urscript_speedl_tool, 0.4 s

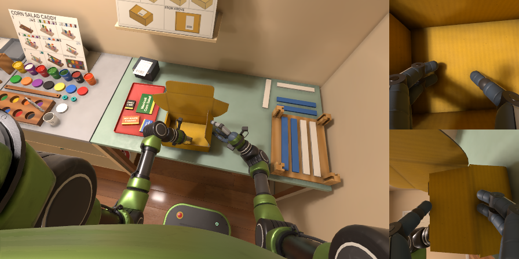R 95 772 413, -72 20 66, 25 97 -2, 70, tips 0 -44 146, 12 43 146, -12 43 146. L -71 869 420, 8 89 46, 95 8 -31, 50, tips 0 34 145, 12 -33 147, -12 -34 147. Base. Camera 891, 0 89 46, 100 0 0

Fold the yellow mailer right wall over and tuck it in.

speedl(in_tool([-0.004, 0.026, 0.022, -0.38, -0.01, -0.25]), a=5) # right
rq_move(163) # right
set_thumb([0.000, 0.040, -0.005]) # right
set_index([0.000, -0.030, -0.002]) # right
set_middle([0.000, -0.027, -0.002]) # right
speedl(in_tool([0.000, 0.000, 0.000, 0.00, 0.00, 0.00]), a=5) # left
rq_move(134) # left
set_thumb([0.000, 0.000, 0.000]) # left
set_index([0.000, 0.000, 0.000]) # left
set_middle([0.000, 0.000, 0.000]) # left
set_base([0.000, 0.000, 0.000])
